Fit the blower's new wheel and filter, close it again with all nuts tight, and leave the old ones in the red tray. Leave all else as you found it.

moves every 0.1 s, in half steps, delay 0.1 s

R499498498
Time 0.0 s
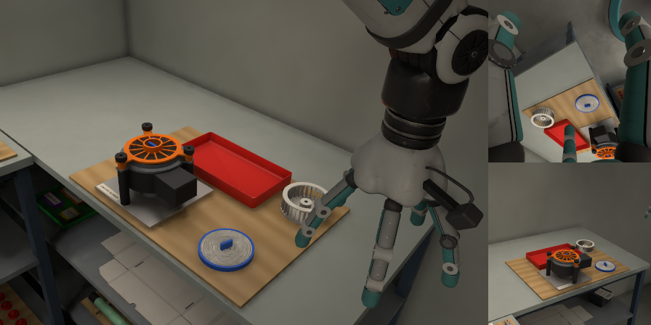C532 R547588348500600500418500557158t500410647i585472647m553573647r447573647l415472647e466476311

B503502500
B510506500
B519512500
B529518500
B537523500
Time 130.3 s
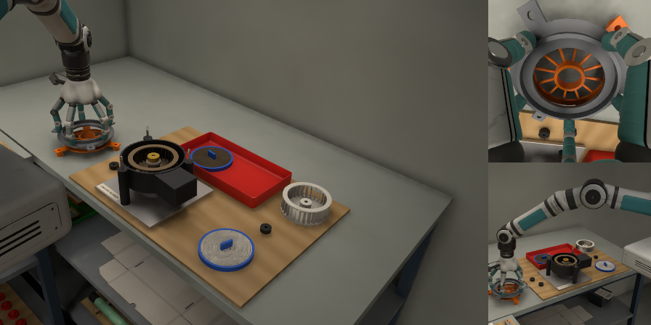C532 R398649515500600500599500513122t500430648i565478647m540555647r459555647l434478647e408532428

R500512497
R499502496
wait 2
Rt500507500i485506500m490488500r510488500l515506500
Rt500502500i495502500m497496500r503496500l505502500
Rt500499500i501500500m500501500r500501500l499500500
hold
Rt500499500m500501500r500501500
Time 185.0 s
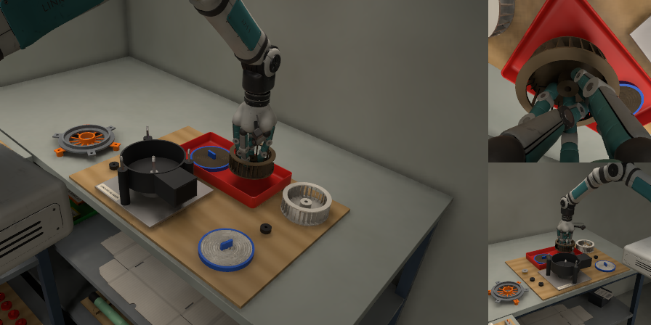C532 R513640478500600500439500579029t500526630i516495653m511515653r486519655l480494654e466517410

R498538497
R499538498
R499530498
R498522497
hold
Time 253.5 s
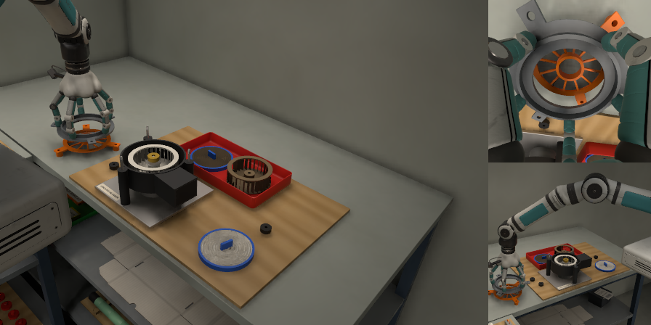C532 R400639513500600500598500519122t500430648i565478647m540555647r459556647l433478647e410518425

R554412449498470501500
R559416445500468500500
R564430439499468498500
R569446432499468498500
R577468426499468498500
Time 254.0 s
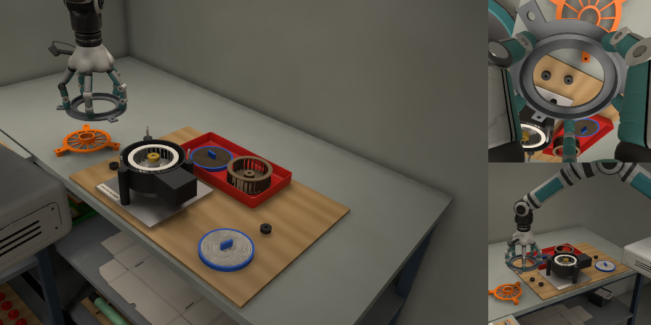C532 R414619500500600500590500544122t500430648i565478647m540555647r459556647l433478647e416497416

R582482423498468501500
R584492421498468501500
R584496421499468498500
R584498421499468498500
R580498424499468498500
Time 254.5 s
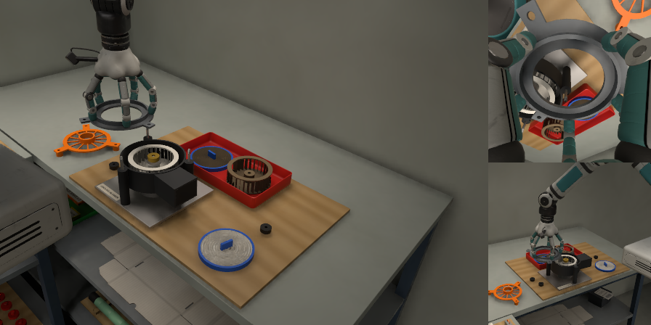C532 R438615478500600500570500571122t500430648i565478647m540555647r459556647l433478647e428482402

R571500431500468500500
R559502442500470500500
R546504455499476498500
R535508466499484498500
R518504481499492498500
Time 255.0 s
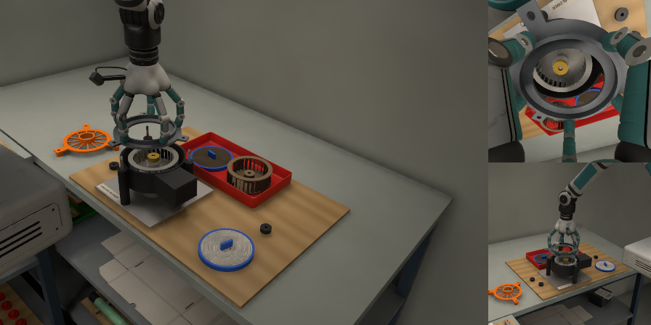C532 R454616463500600500549500587122t500430648i565478647m540555647r459556647l433478647e435478396

hold
hold
hold
R500498497
R500500497
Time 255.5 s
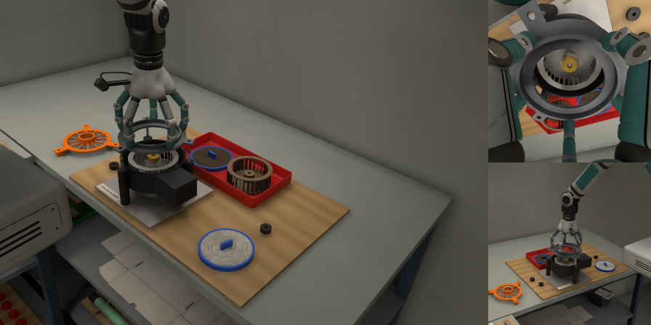C532 R455617462500600500548500588122t500430648i565478647m540555647r459556647l433478647e435478396

R500504497
R499508498
R499510498
R499510498
R500510497
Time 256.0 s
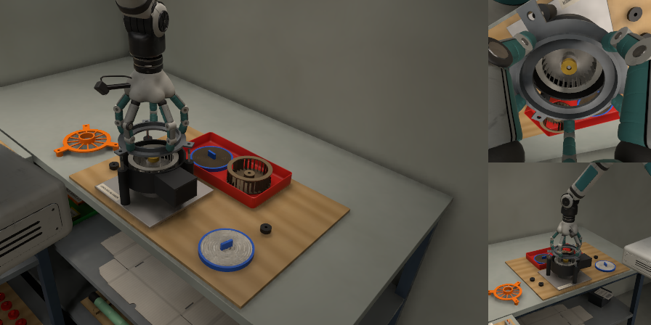C532 R455619462500600500548500588122t500430648i565478647m540555647r459556647l433478647e435479398

R500508497501498502500
R500504497
R500504497500500500500
R500504497
R500506497
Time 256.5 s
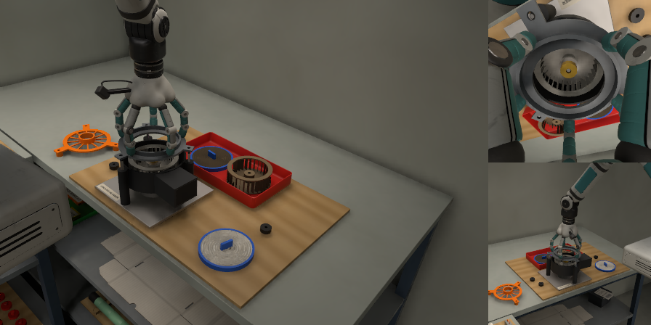C532 R455621462500600500547500588122t500430648i565478647m540555647r459556647l433478647e436480399

R500506497
R500508497
R500508497
R500510497
R500510497
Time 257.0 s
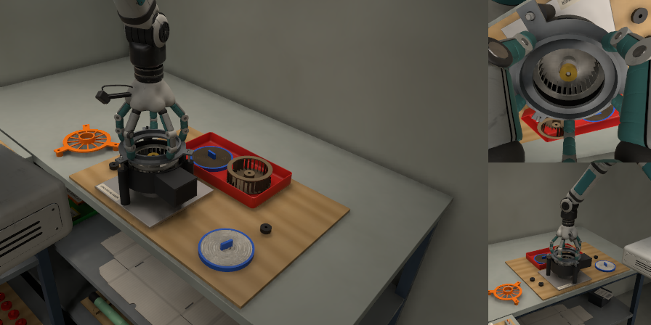C532 R455624462500600500547500588122t500430648i565478647m540555647r459556647l433478647e436482400

R499508496
R500508497
R500510497r514485500l520509500
R500510497
R500506497
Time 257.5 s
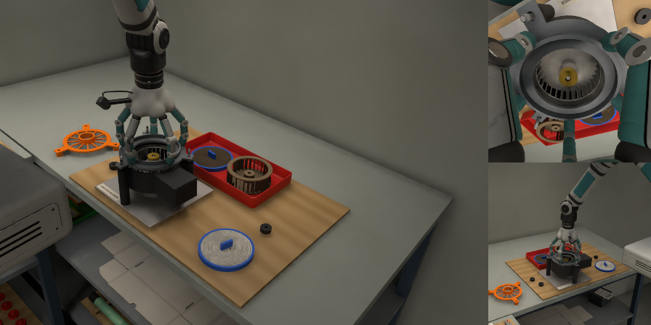C532 R455627462500600500547500588122t500430648i565478647m540555647r459556647l433478647e437484402

R500504497
R500504497
hold
R500500497
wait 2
Rt500507500i485506500m491488500r510488500l515506500
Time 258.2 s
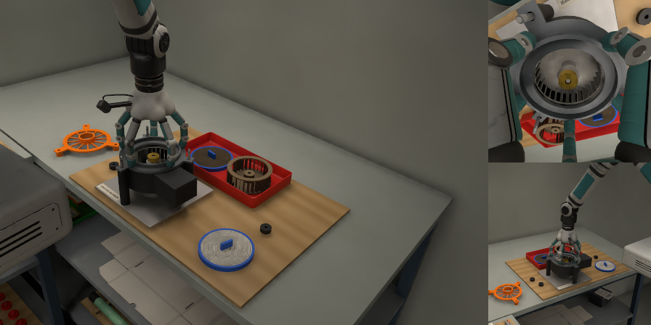C532 R455629462500600500547500588122t500430648i565478647m540555647r459556647l433478647e437485403

Rt500502500i495502500m497496500r503496500l505502500
Rt500499500i501500500m500501500r500501500l499500500
hold
Rt500499500m500501500r500501500l499500500
Rt500499500i501500500r500501500
Rt500497500i503499500m502502500r498502500l497499500
Rt500494500i508498500m505506500r496506500l493498500
Rt500493499i509498500m506508500r495507500l492498500
Rr497505500l495499500
Rm502503500
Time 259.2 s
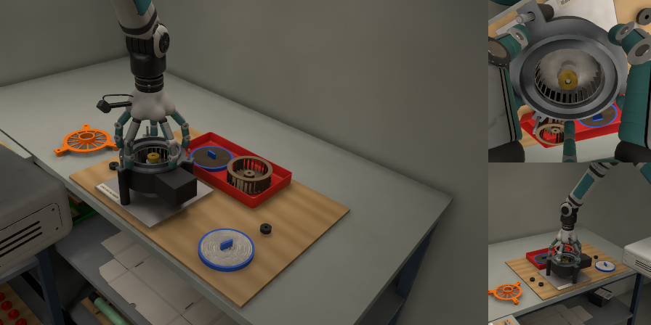C532 R455629462500600500547500588142t500421647i575475647m547564647r453564647l424475647e437485403

Ri501500500
hold
hold
R500496497
R500484497
R500470497
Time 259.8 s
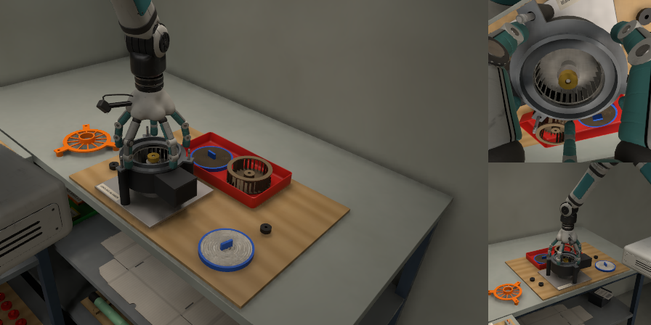C532 R455628462500600500547500588144t500420647i576475647m548565647r453565647l424475647e437484403

R502460496
R502458496
R500472497
R500488497
hold
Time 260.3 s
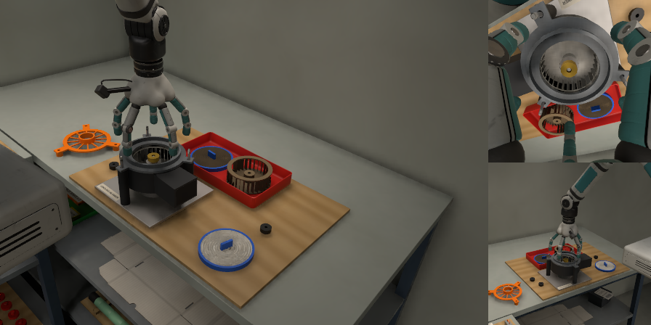C532 R455620462500600500547500588144t500420647i576475647m548565647r453565647l424475647e436480399

hold
R500484497t500502500i499500500m499499500r500499500l501500500
R501468494t500506500i496501500m497496500r502496500l505501500
R508462487t500509500i492502500m495494500r504494500l508502500
R520468477500502500500t500510500i490503500m494492500r506492500l510503500
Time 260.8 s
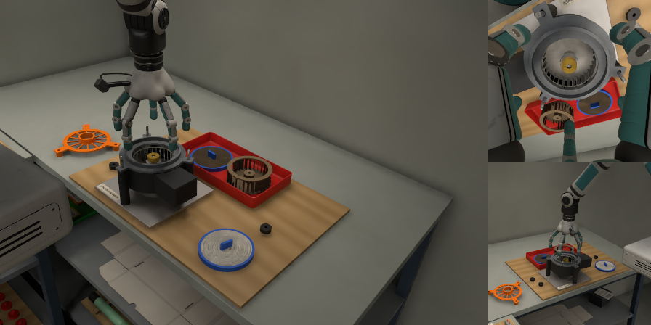C532 R455616462500600500547500588138t500424647i574476647m546563647r454562647l427476647e435478397

R530478467500506500500t500508500i490504500m494492500r507491500l510504500
R535490461500510500500t500505500i490504500m494491500r507491500l510504500
R536498458500510500500t500504500i489504500m493491500r506491500l511504500
R537502457500508500500t500505500i489503500m493491500r506491500l511503500
R539502458500508500500t500506500i489503500m493491500r507491500l511503500
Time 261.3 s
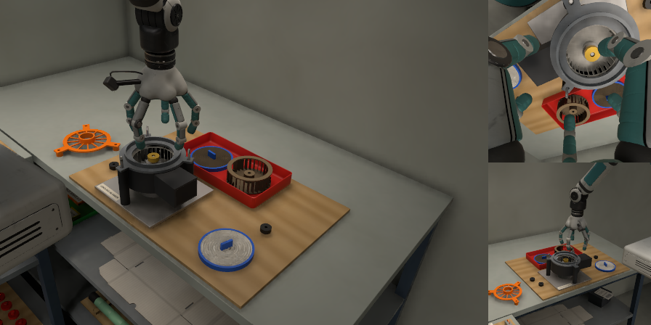C532 R465613452500600500553500584106t500436647i556482647m535548647r465548647l444482647e438474389

R537504457500510500500t500508500i489503500m493491500r507491500l511503500
R537504457500510500500t500508500i489504500m493490500r507491500l511504500
R537502457500510500500t500508500i489504500m493490500r507491500l511504500
R537502459500508500500t500509500i489504500m493490500r507490500l511504500
R536504458500508500500t500510500i489504500m493491500r507490500l511504500
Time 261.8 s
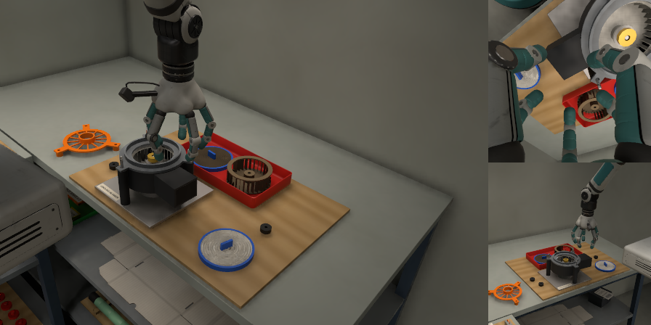C532 R474614442500600500560500580078t500447647i542487647m526536647r474536647l459487647e442472386

R539506458499510498500t500511500i489504500m493491500r507490500l511504500
R539506458499510498500t500511500i489503500m493491500r507491500l511503500
R536508458500508500500t500511500i494502500m497495500r504495500l506502500
R536510458500508500500t500511500i495501500m497496500r503496500l504501500
R536512458500510500500t500511500
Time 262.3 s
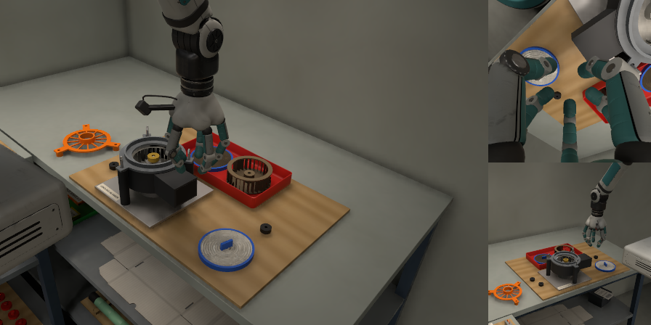C532 R484616431500600500566500575047t500464647i528491647m517524647r483524647l472491647e447472382

R535516461500510500500t500503499i493502498m496494498r504494498l507502498
R532522463500508500500t500501500i499500500m500499500r500499500l501500500
R531528464499508498500t500501500i500500499m500499500r500500499
R527534467499510498500t500503500i502499500m501501500r499502500
R525538471500510500500m501501500l499500500
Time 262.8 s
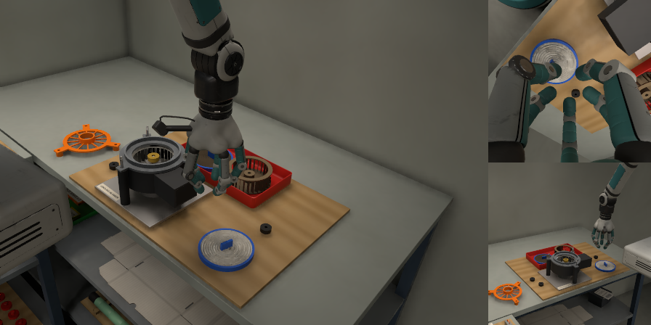C532 R494624421500600499573501568037t500472646i524492646m515521647r485521646l475492647e456475381

R523542475502510499500t500501500
R520544477502510499500
R516546478500508500500
R515546481500508500500
R514544485499506498500
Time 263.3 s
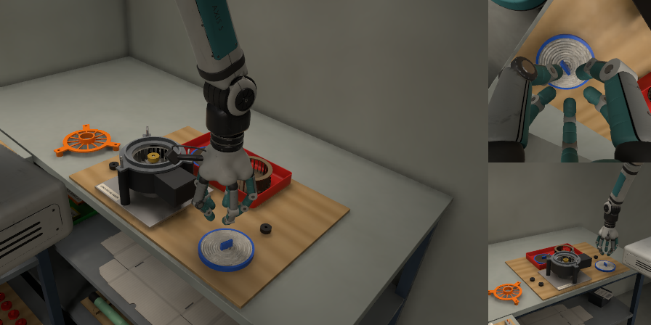C532 R498635415499600500578501562038t500473646i525491646m516522647r485522646l475492647e463481383

R510538487499504498500
R506522491
R502504496502502499500
hold
R498498497
